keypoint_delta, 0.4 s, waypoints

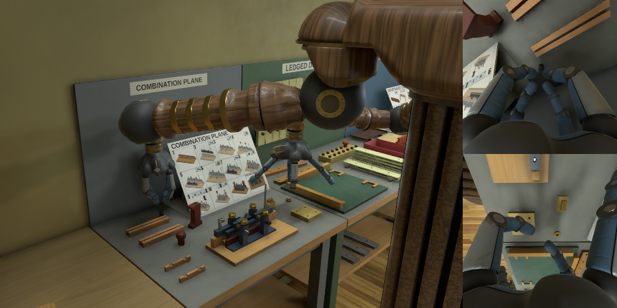R 227 613 1399, 0 100 0, 4 0 100, 34, tips 0 -27 163, 145 0 159, 0 27 162, -145 0 158. L -251 652 1366, 7 100 2, -53 5 -85, 25, tips 0 22 179, 22 0 179, 0 -23 179, -22 0 179. Base. Camera 728, 0 33 94, 100 -1 0

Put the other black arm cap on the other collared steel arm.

R500500500500500496501500505t500500500i502500498m500500500r500500501 L500555501497501494502501501t500500500i500500500m500500500r500500500
